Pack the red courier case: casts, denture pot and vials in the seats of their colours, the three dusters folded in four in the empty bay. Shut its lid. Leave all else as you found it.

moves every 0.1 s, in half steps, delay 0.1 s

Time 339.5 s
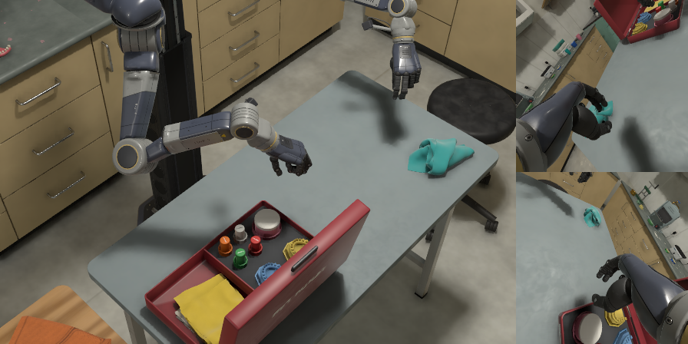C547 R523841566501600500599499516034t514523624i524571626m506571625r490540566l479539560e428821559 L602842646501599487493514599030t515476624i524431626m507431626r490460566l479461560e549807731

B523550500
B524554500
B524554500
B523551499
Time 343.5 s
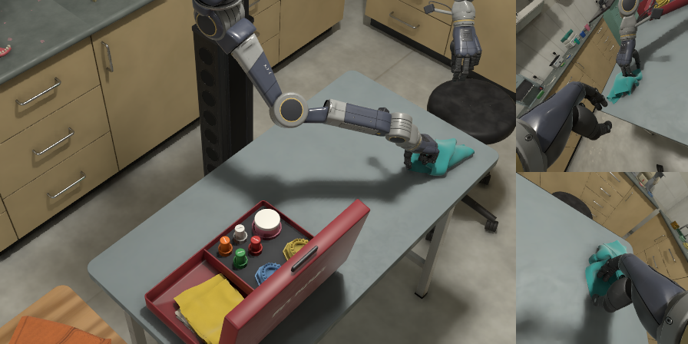C547 R617881612500600500586500551035t514522624i524572626m506572625r490540566l479539560e521814594 L648842667501599486493514599030t515476624i524431626m507431626r490460566l479461560e593807752

hold
Rt501500500
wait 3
Rt501503500i500497500m500497500
R496504498t501507499i499496499m500497499r500500499l500500499
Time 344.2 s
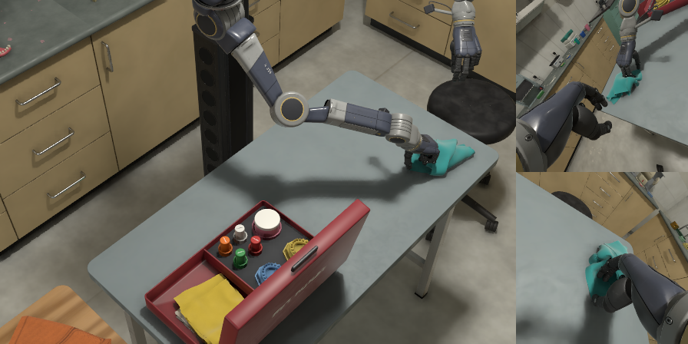C547 R618882612500600500586500551035t515522624i524571625m506572625r490540566l479539560e521814595 L648842667501599486493514599030t515476624i524431626m507431626r490460566l479461560e593807752

Rt501515497i499492498m500493498r500500497l500500497
Rt502521495i499490498m500491497l501500497
Rt501515496r500500497
Rt500506499m500496500r500500497l501501498
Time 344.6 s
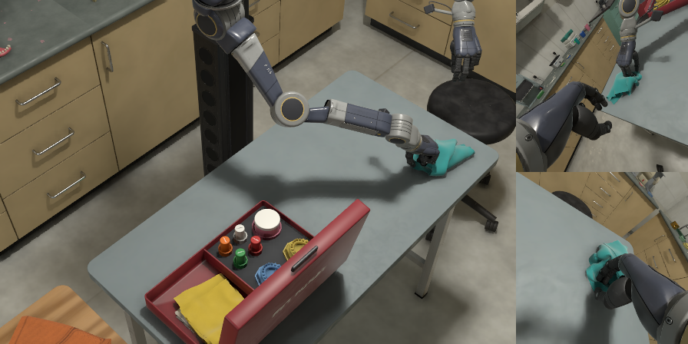C547 R618882612500600500586500551008t516540621i523562623m506563623r490540563l479539557e521814595 L648842667501599486493514599030t515476624i524431626m507431626r490460566l479461560e593807752

Rt500503500i500496500m500496500l501500498
Rt500501500r500500497l500500498
Rt501506498i500495499m500495499l500500498
Rm500496499r500501497l500500498
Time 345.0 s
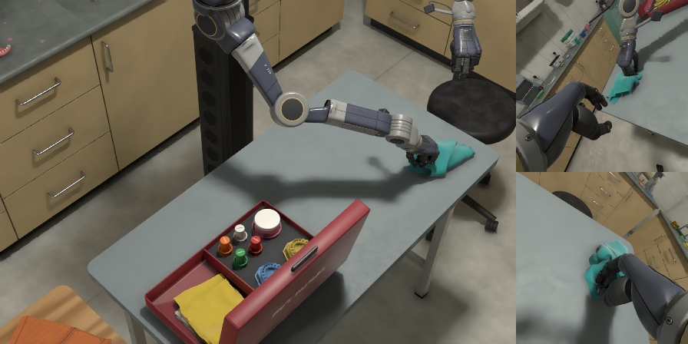C547 R618882612500600500586500551000t516543620i523557623m506558623r490540560l479539554e521814595 L648842667501599486493514599030t515476624i524431626m507431626r490460566l479461560e593807752

Rt501508498i499495499m500495499l500501498
Rt500508497i499494499r500501498l500501498
Rt501508497m500496499
R496500501t501509497i499493498r499501499l500501499
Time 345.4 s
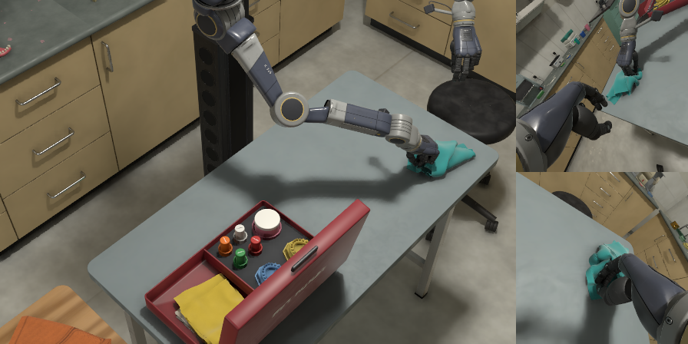C547 R618882612500600500586500551000t516546620i523556624m506554622r490541557l479541552e521814595 L648842667501599486493514599030t515476624i524431626m507431626r490460566l479461560e593807752

R496500501500498500500i499493498m500497499
Rt501508497i499492497m499497499r500501499
Rt501508497i499494498m499496499r500501499
hold
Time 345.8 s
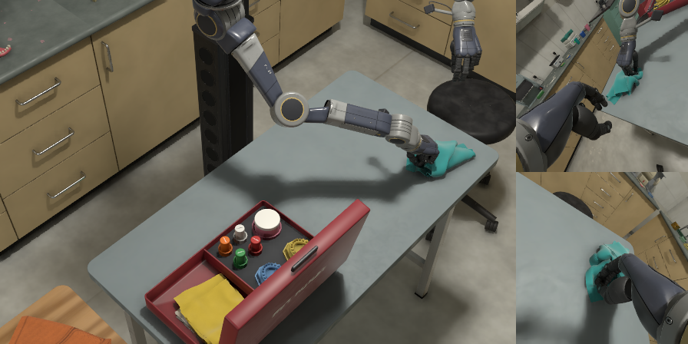C547 R618882612500600500586500552000t516548620i523554624m506553622r490542556l478541551e521814595 L648842667501599486493514599030t515476624i524431626m507431626r490460566l479461560e593807752

Ri499493498m500496499
R497500500t502508497m500496499
Rt502508497
Rt502509496i498492497m500496498
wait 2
R496498501
R497494500
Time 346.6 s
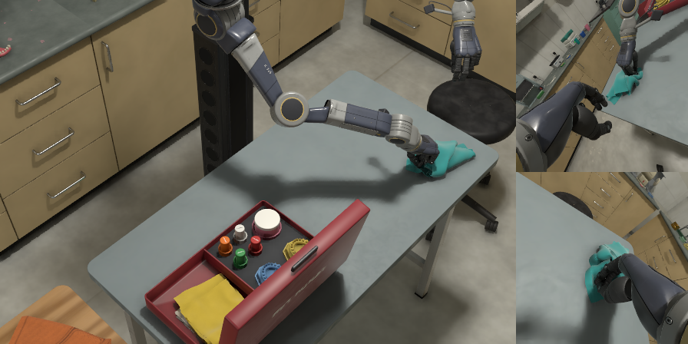C547 R618882612500600500586500552000t516548620i524554624m506551622r490543556l478541551e521814595 L648842667501599486493514599030t515476624i524431626m507431626r490460566l479461560e593807752

R497488500t501509496
R497482500
R494474500e497490484
R490460498e491488478
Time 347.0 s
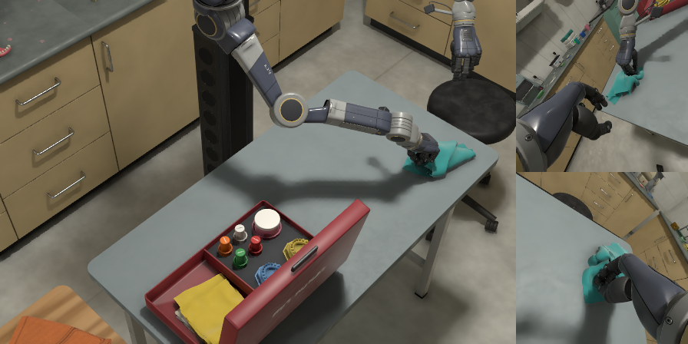C547 R617880612500600500586500552000t516549620i524554624m506551622r490543556l478541551e520814594 L648842667501599486493514599030t515476624i524431626m507431626r490460566l479461560e593807752

R487454498t499493504i500498501m501501503r500498510l501498508
R486458499i500497501m501500503
R489470499t499495503i500496500
Rt499501500i498495498m500499499r500500502
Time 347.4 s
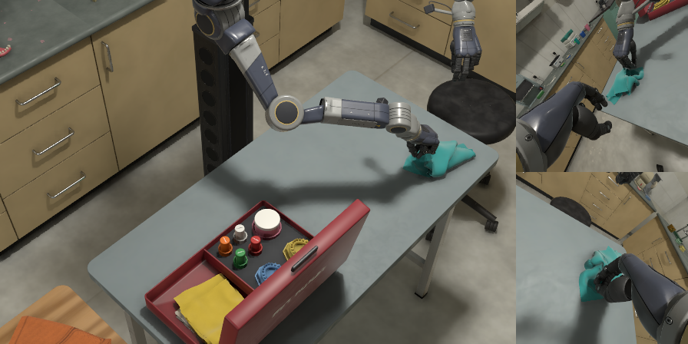C547 R615871611500600500586500552000t516545623i525553626m506551625r490540565l479539558e518812589 L648842667501599486493514599030t515476624i524431626m507431626r490460566l479461560e593807752

Rt500511496i497491497m499495497r500500498l500500498
R497498500t501518492i496488495m499491495r500500497
Ri497488495r500500498
R497498500502504499500t501513494i498490496m500494497r500500499
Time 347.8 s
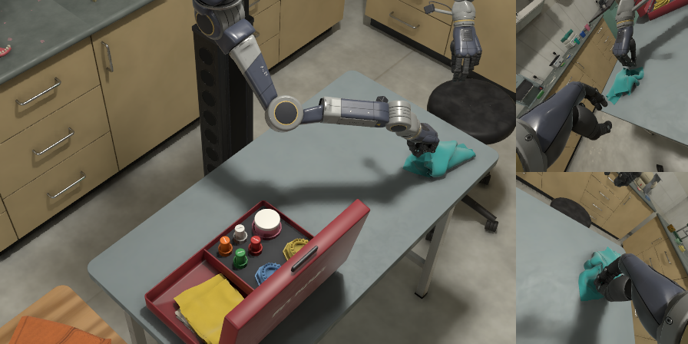C547 R615870611500600500586500552000t516547623i524553626m506549624r490541563l479539557e517812588 L648842667501599486493514599030t515476624i524431626m507431626r490460566l479461560e593807752

R497502503502508499500t500504498i499495498m500499499r500500501l501500501
R497504503502510499500t499489502i500506500m500510501r500500502l500500502
R496506501500512497500t498485502i500508500m500511501
R496508501500512497500t498487502i500508500m500510501r500500502l500500502
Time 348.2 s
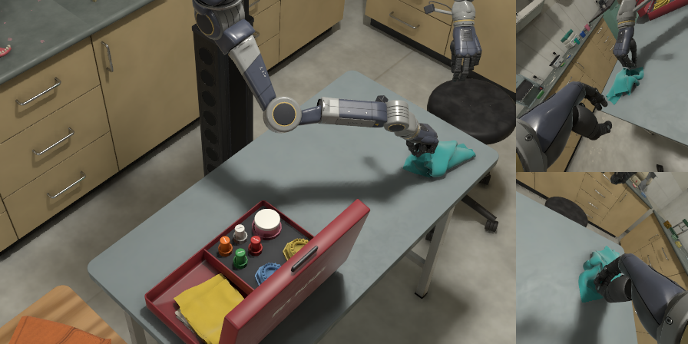C547 R615871612501600501589499546000t516543623i524555626m507553624r490540565l479539558e516813589 L648842667501599486493514599030t515476624i524431626m507431626r490460566l479461560e593807752

R497508503502512499500t499488501i500509500m500510501
R497510503502512499500t500494500
R497512503499510498500t500488500i499512500m500513500
R498516501499508498500t500490500
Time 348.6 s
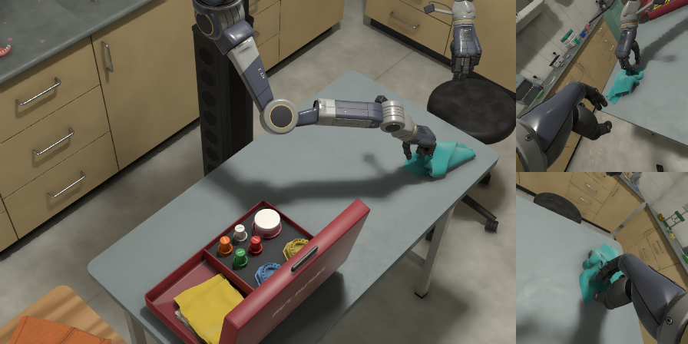C547 R615873612502600501592498538022t515529625i524565626m507566626r490540566l479539560e514815589 L648842667501599486493514599030t515476624i524431626m507431626r490460566l479461560e593807752

R498522501
R497528500
R497530500
R497524500
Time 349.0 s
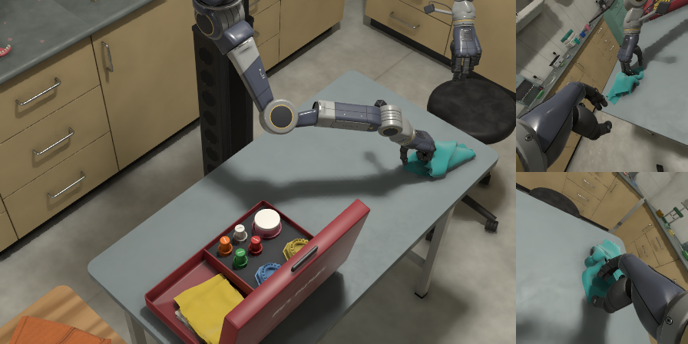C547 R615879612502600501593498536040t515520625i523574626m507574625r490540566l479539560e514817591 L648842667501599486493514599030t515476624i524431626m507431626r490460566l479461560e593807752

R498516501
R496510501
R496506501
R496508501
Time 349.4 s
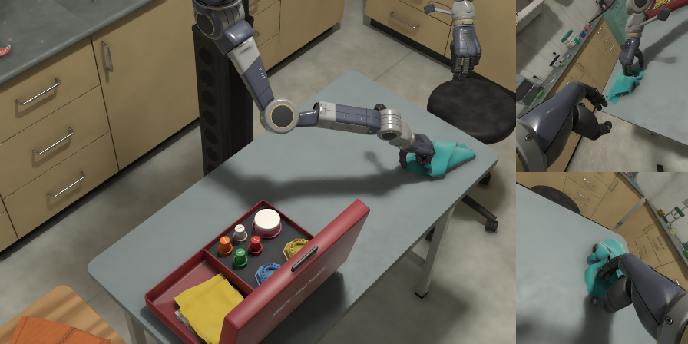C547 R615881612503600501593497536040t514519625i523574626m507574625r490540566l479539560e515818592 L648842667501599486493514599030t515476624i524431626m507431626r490460566l479461560e593807752

Rt501500500
hold
Rt502501500
Ri501501499
R494506500502500499500
R494506500502500496500i500499500m500499500
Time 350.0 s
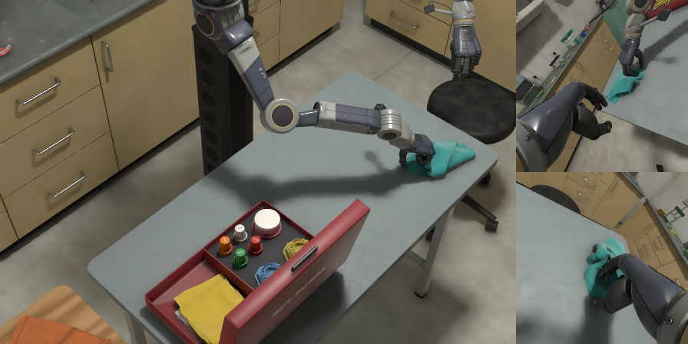C547 R616882612502600500593498536041t514519624i524574625m507574625r490540566l479539560e515818592 L648842667501599486493514599030t515476624i524431626m507431626r490460566l479461560e593807751

Rt501502500i499500500
Rt501510499i499496500m500495499r500500498l500500498
R496506501502500499500t502519497i499492499m499492498r500500497
Rt502522495i499490498m499490497r500500497l501500497
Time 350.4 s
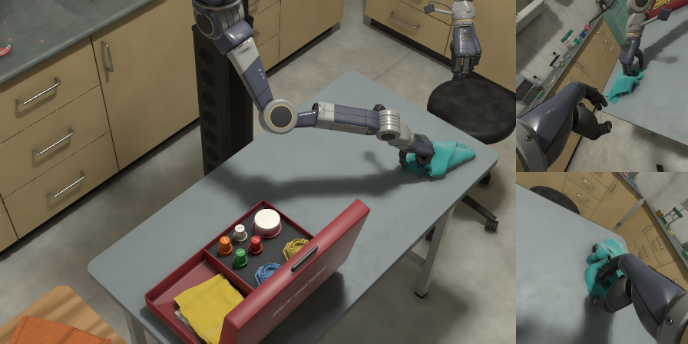C547 R615882612504600501593496536033t515523624i523572625m507571625r490540565l479539559e514818592 L648842667501599486493514599030t515476624i524431626m507431626r490460566l479461560e593807751

Rt502517495i500490498m500491498r500500497
Rt501510497i500492499m500493499r500500497l501501497
Rm500495500r500500497
Rt500501501i500497500r500500497l500500498
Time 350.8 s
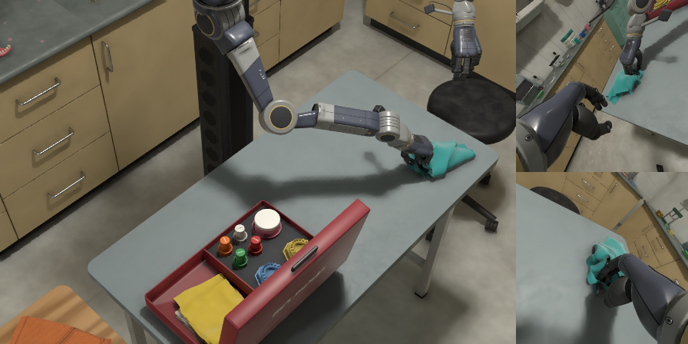C547 R615882612504600502593496536001t517544619i523560623m506560622r490540561l479540555e514819592 L648842667501599486493514599030t515476624i524431626m507431626r490460566l479461560e593807752

Rt499498502r500501497l500500498
Rt500503499i500496499m500496499l500500498
Rt500503500i500496500m500497500r500501498l500501498
Rt500508498i499495499m500495499
Rt501509497i499494499r499501498l500501499
Rt501510496i499493498m500494498l500501499
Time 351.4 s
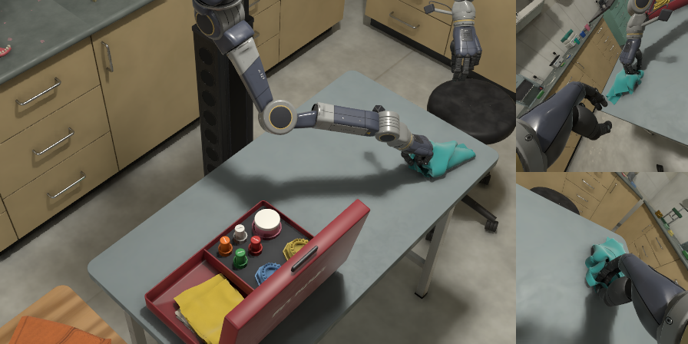C547 R615882612504600502593495536000t516543621i523558624m506557623r490542557l479541552e513819592 L648842667501599486493514599030t515476624i524431626m507431626r490460566l479461560e593807752

Rt501511496r500501499
Ri499492498m499493498r500501499
hold
Rt501512495
Rt501513495i499491497m500493497
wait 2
R496500501t501514494m500492496
R496496501
R497490500
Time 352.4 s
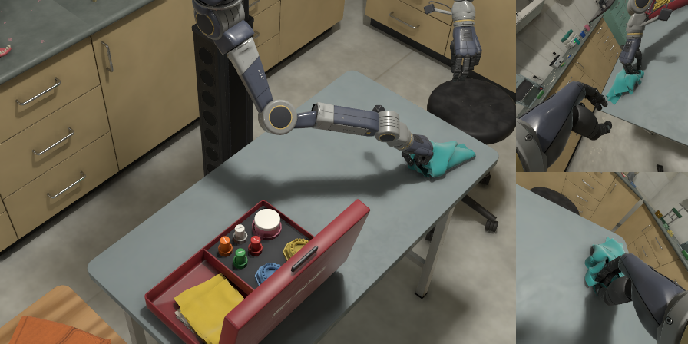C547 R615882612504600502593495535000t517542622i524557625m506556624r490543556l478542551e513819592 L648842667501599486493514599030t515476624i524431626m507431626r490460566l479461560e593807752

R497482500e502490490
R497476500
R494468500502498499500
R492460497503498497500
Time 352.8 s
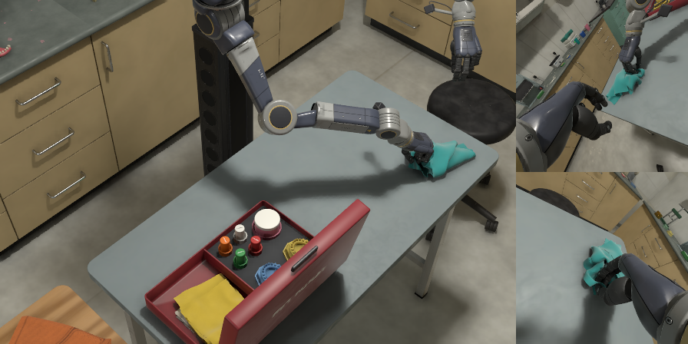C547 R615879612504600502593496536000t517542622i524558625m507555624r490543556l478542551e513818591 L648842667501599486493514599030t515476624i524431626m507431626r490460566l479461560e593807752

R489452496506498498500
R486446496506498498500
R485442498506498498500
R483440496504496499500
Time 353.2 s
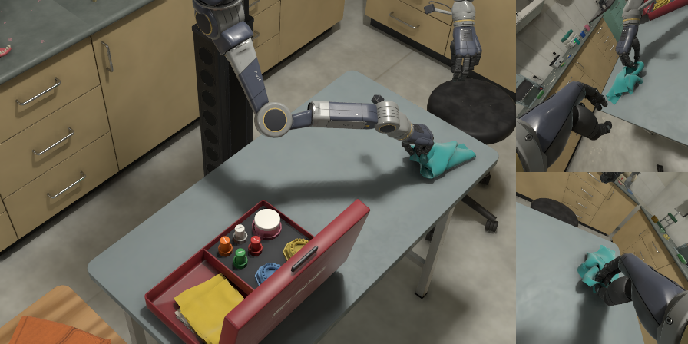C547 R613869612506600505593493537000t517542622i524558625m507555624r490543556l478542551e510817588 L648842667501599486493514599030t515476624i524431626m507431626r490460566l479461560e593807752

R483440496504496499500e491486478
R483440496506498498500e489486478
R478436496506496498500
R473430494505494496500
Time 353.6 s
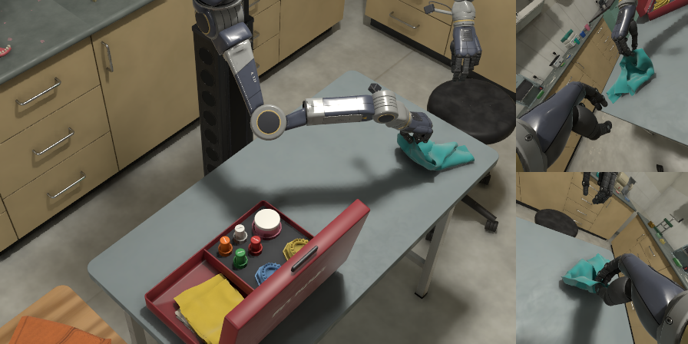C547 R610856611508599509592490538000t517542622i524558625m507555624r490543556l478542551e507815583 L648842667501599486493514599030t515476624i524431626m507431626r490460566l479461560e593807752

R472428495507494496500
R471426494507496496500
R469422492506494498500
R468422494506494498500e489478475
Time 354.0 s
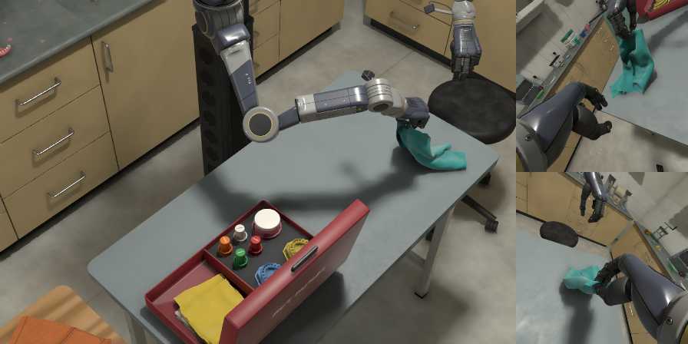C547 R605840610510599513590485541000t517542622i524558625m507555624r490543556l478542551e503813579 L648842667501599486493514599030t515476624i524431626m507431626r490460566l479461560e593807752

R465422494507494496500
R464422492507494496500
R464424492506494498500
R464430492506496498500
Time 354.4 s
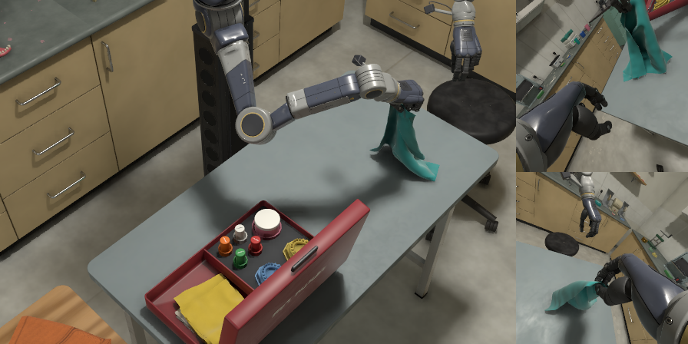C547 R598823609513597518587480544000t517543622i524558625m507555624r490543556l478542551e500810574 L648842667501599486493514599030t515476624i524431626m507431626r490460566l479461560e593807752

R464434492507496496500
R464438492507494496500e485482483
R460448490506494498500
R453456489504496499500
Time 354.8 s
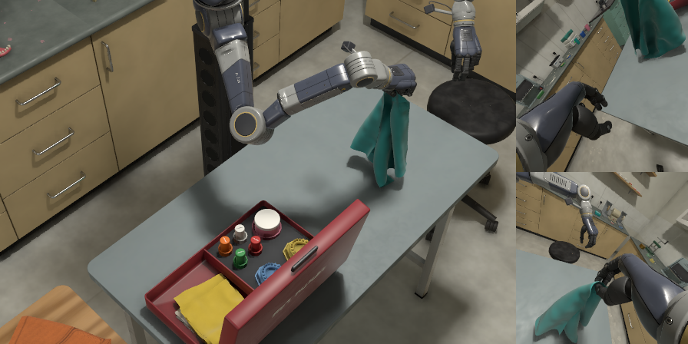C547 R591808607515596523585476546000t517543622i524558625m507555624r490543556l478542551e497806571 L648842667501599486493514599030t515476624i524431626m507431626r490460566l479461560e593807752

R448458487503496500500
R447458485503496500500
R446458487504496499500
R443460486504496499500
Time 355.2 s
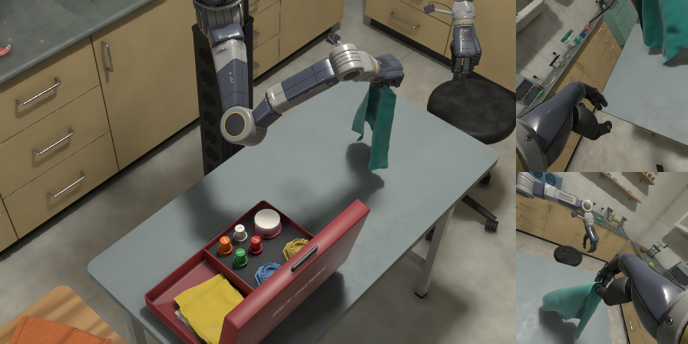C547 R580799604515595526584474548000t517543622i524558625m507555624r490543556l478542551e492804568 L648842667501599486493514599030t515476624i524431626m507431626r490460566l479461560e593807752

R443462484503496500500
R443464484503494500500e471488488
R446466487504494499500
R450468486506496500500
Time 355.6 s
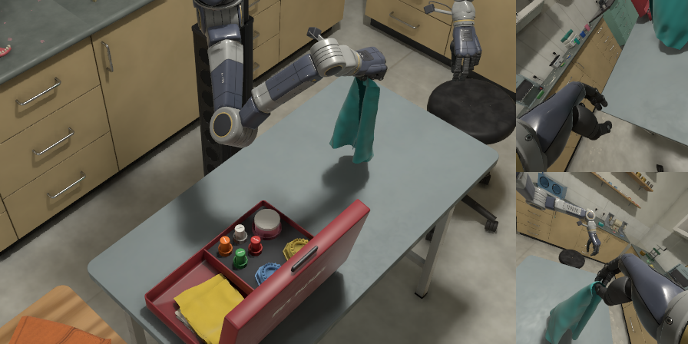C547 R568791601514595529582472550000t517543622i524558625m507555624r490543556l478542551e485803566 L648842667501599486493514599030t515476624i524431626m507431626r490460566l479461560e593807752

R454472487504496502500
R460476490503496500500
R466480492504496499500
R473484494504496499500
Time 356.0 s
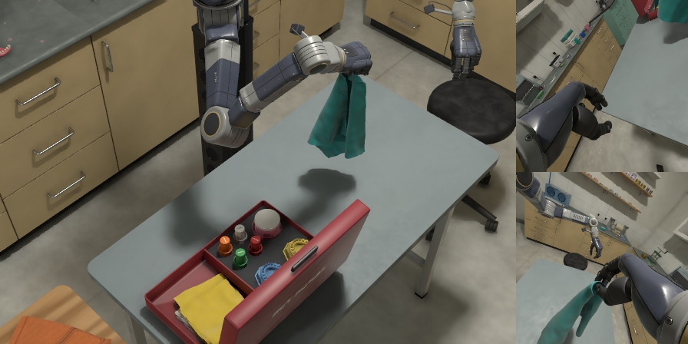C547 R558784598514594532580470552000t517543622i524558625m507555624r490543556l478542551e481802565 L648842667501599486493514599030t515476624i524431626m507431626r490460566l479461560e593807752

R486492496
R494498500500498500500
hold
hold
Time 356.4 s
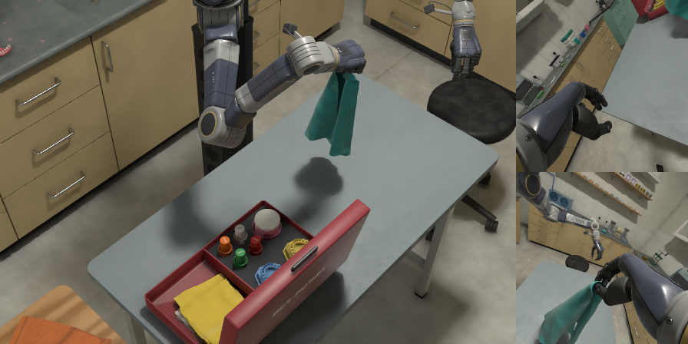C547 R555782597514593534579469553000t517543622i524558625m507555624r490543556l478542551e480802565 L648842666501599486493514599030t515476624i524431626m507431626r490460566l479461560e593807752

hold
hold
hold
hold
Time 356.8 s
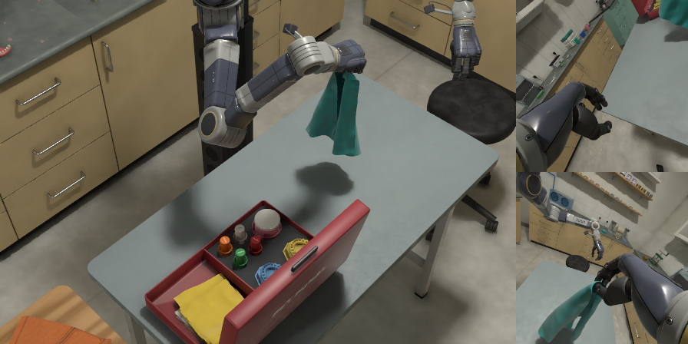C547 R555782597514593534579469553000t517543622i524558625m507555624r490543556l478542551e480802565 L648842667501599486493514599030t515476624i524431626m507431626r490460566l479461560e593807752

hold
hold
hold
hold
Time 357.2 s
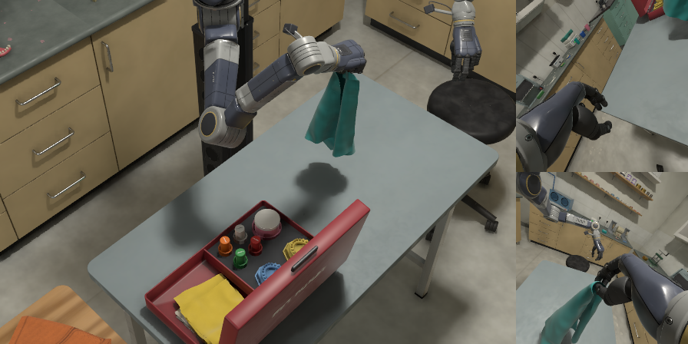C547 R555782597514593534579469553000t517543622i524558625m507555624r490543556l478542551e480802565 L648842667501599486493514599030t515476624i524431626m507431626r490460566l479461560e593807752

hold
hold
hold
hold
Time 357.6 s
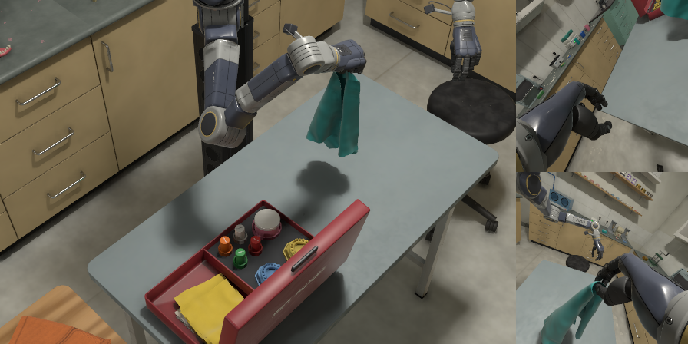C547 R555782597514593534579469553000t517543622i524558625m507555624r490543556l478542551e480802565 L648842667501599486493514599030t515476624i524431626m507431626r490460566l479461560e593807752

hold
hold
hold
hold
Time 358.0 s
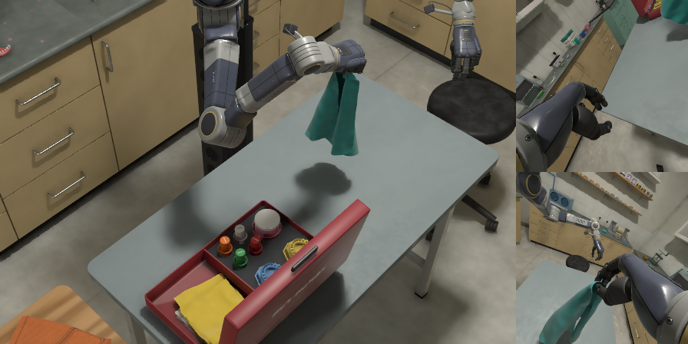C547 R555782597514593534579469553000t517543622i524558625m507555624r490543556l478542551e480802565 L648842667501599486493514599030t515476624i524431626m507431626r490460566l479461560e593807752

hold
hold
hold
hold
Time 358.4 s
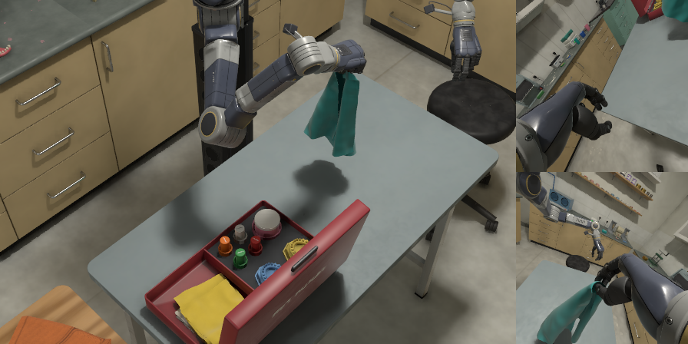C547 R555782597514593534579469553000t517543622i524558625m507555624r490543556l478542551e480802565 L648842667501599486493514599030t515476624i524431626m507431626r490460566l479461560e593807752

hold
hold
hold
hold
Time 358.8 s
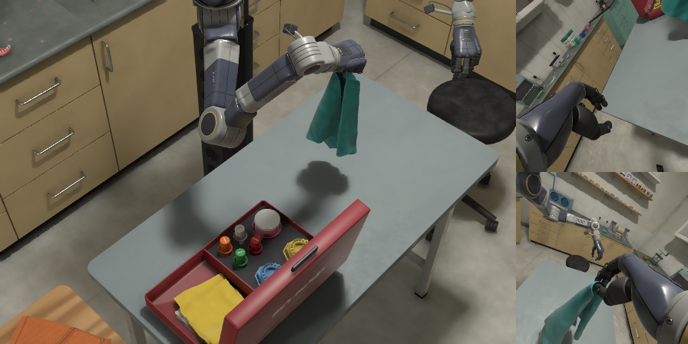C547 R555782597514593534579469553000t517543622i524558625m507555624r490543556l478542551e480802565 L648842667501599486493514599030t515476624i524431626m507431626r490460566l479461560e593807752

hold
hold
hold
hold
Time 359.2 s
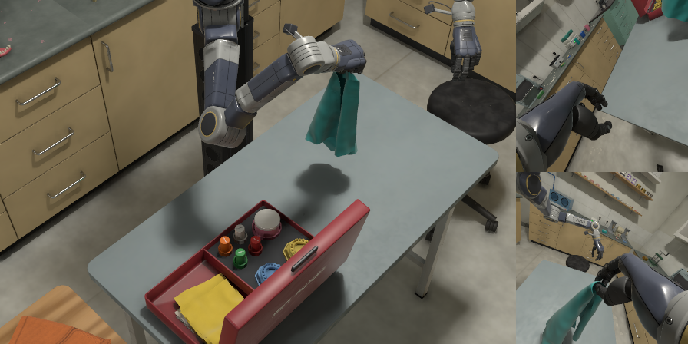C547 R555782597514593534579469553000t517543622i524558625m507555624r490543556l478542551e480802565 L648842667501599486493514599030t515476624i524431626m507431626r490460566l479461560e593807752

hold
hold
hold
hold
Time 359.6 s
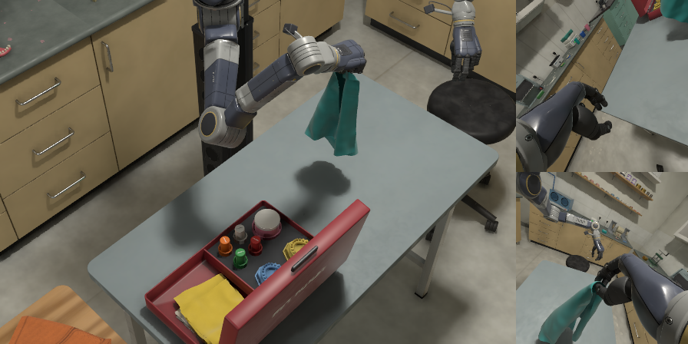C547 R555782597514593534579469553000t517543622i524558625m507555624r490543556l478542551e480802565 L648842667501599486493514599030t515476624i524431626m507431626r490460566l479461560e593807752

hold
hold
hold
hold
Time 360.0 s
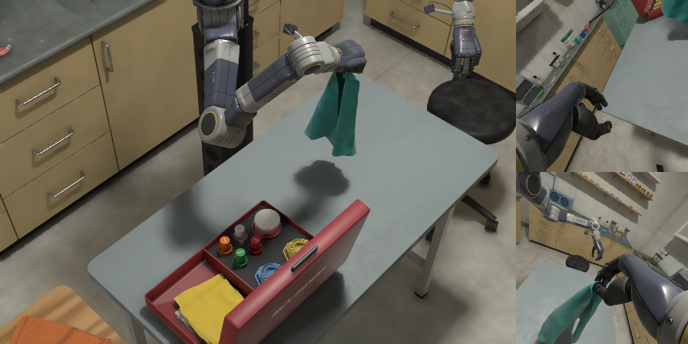C547 R555782597514593534579469553000t517543622i524558625m507555624r490543556l478542551e480802565 L648842667501599486493514599030t515476624i524431626m507431626r490460566l479461560e593807752

hold
hold
hold
hold
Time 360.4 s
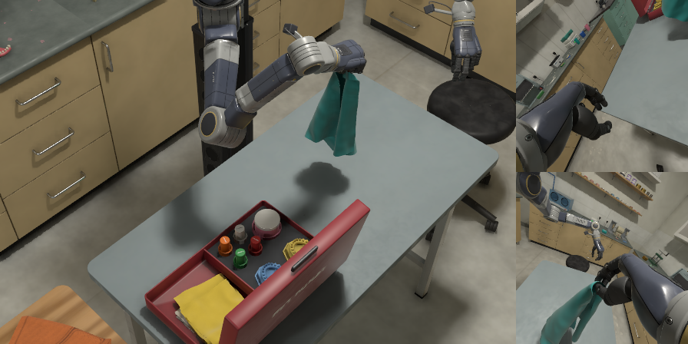C547 R555782597514593534579469553000t517543622i524558625m507555624r490543556l478542551e480802565 L648842667501599486493514599030t515476624i524431626m507431626r490460566l479461560e593807752

hold
hold
hold
hold
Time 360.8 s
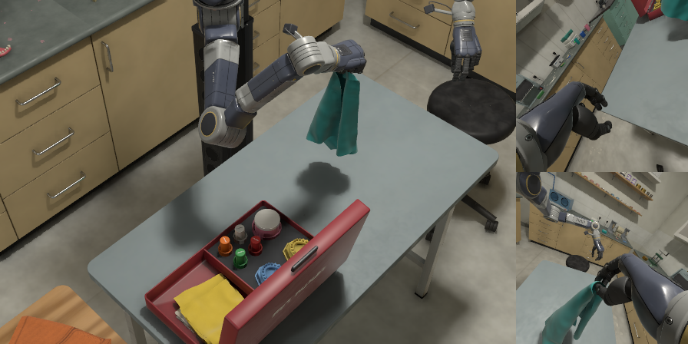C547 R555782597514593534579469553000t517543622i524558625m507555624r490543556l478542551e480802565 L648842667501599486493514599030t515476624i524431626m507431626r490460566l479461560e593807752

hold
hold
hold
hold
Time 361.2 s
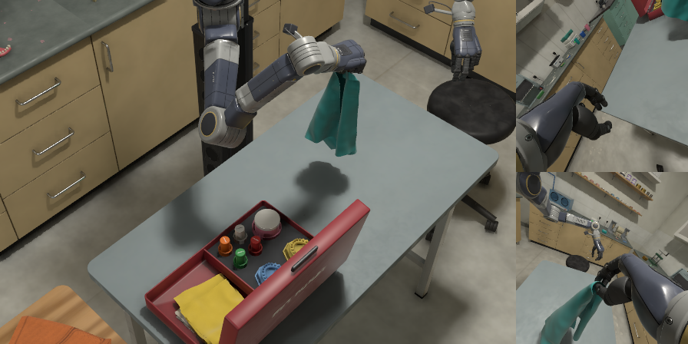C547 R555782597514593534579469553000t517543622i524558625m507555624r490543556l478542551e480802565 L648842667501599486493514599030t515476624i524431626m507431626r490460566l479461560e593807752

hold
hold
hold
hold
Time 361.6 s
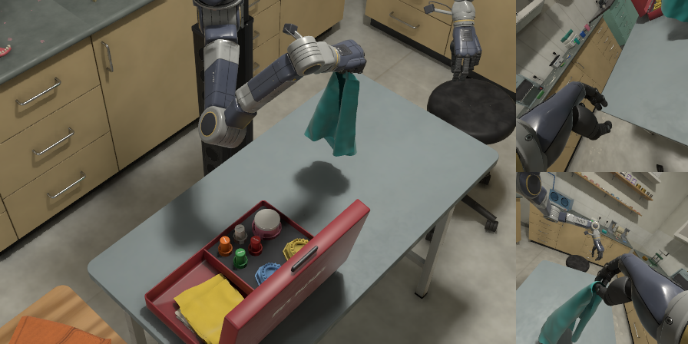C547 R555782597514593534579469553000t517543622i524558625m507555624r490543556l478542551e480802565 L648842667501599486493514599030t515476624i524431626m507431626r490460566l479461560e593807752

hold
hold
hold
R496498501500494500500 L489496494499494511500
R494498502500488500500 L482494486499490523500t500501500i500499500m500499500
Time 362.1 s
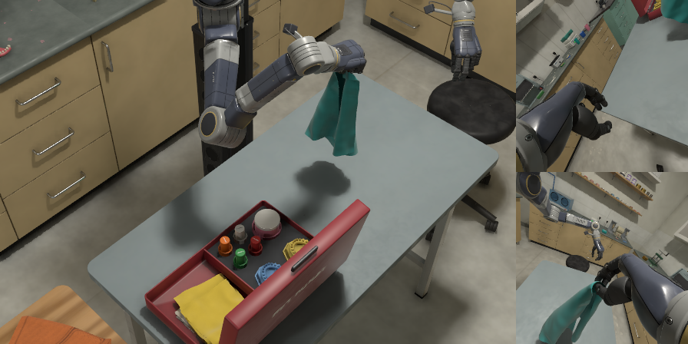C547 R555782597514593534579469553000t517543622i524558625m507555624r490543556l478542551e480802565 L648842667501599486493514599030t515476624i524431626m507431626r490460566l479461560e593807752

R495498504500484500500 L476492479497488527500
R495498504498484501500 L469492474497488527500
R494498505497486500500 L461490471497488527500
R490500506499486498500 L455488467496488525500i500499500
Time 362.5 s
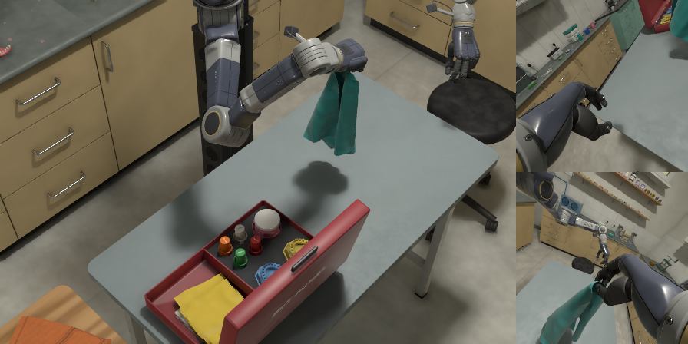C547 R555782598510593535573470561000t517543622i524558625m507555624r490543556l478542551e482800565 L642841662483597484482513598031t515476624i524430626m507430626r490460566l479461560e594807749

R490500506500484500500 L451490463496488525500e502504493
R491500508500484500500e507490496 L450490461497488527500t500501500m500499500
R492498507499486498500e502486493 L450490461497488527500
R491498505498486501500i498491497e501484492 L450492461497488527500
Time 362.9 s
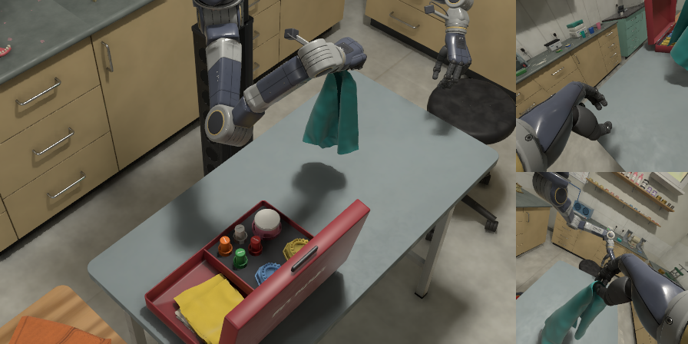C547 R553782599506593535565470570000t517543622i524557625m507555624r490543556l478542551e484799564 L632839654466592479471511595032t515477624i524429626m507429626r490460566l479461560e594809748

R491498505498486501500e502484493 L450494464497488527500
R492500507500484500500e502484493 L450496464497488527500
R491500508499484498500t501514495e499484493 L448500466493488525500
R492500507499486498500e500484494 L445504465487488528500
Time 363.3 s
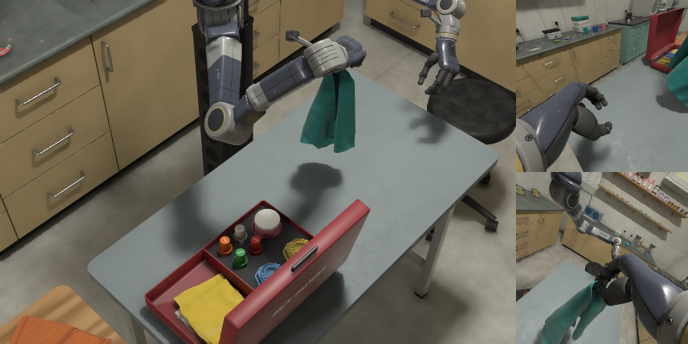C547 R552782600502594535557470577000t516543622i524557625m507555624r490543556l478542551e484796563 L620837645450582473460506592033t515477624i524429626m507429626r490460566l479461560e593812746

R492498507499488498500e500484494 L439506464485488529500
R491498508499486498500i498490496m499492496e500486494 L434508462484488527500
R491498508499486498500t501514494e503484495 L432510462486488526500
R491498508499486498500e503484495 L432512462486490526500
